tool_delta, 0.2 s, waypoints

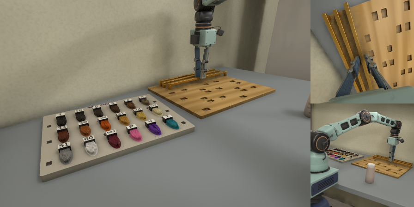R 192 223 832, 0 100 0, 51 0 -86, 22. Base. Camera 275, -1 40 92, 100 4 0

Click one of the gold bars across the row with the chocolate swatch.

R499500502500500500500 B500500500
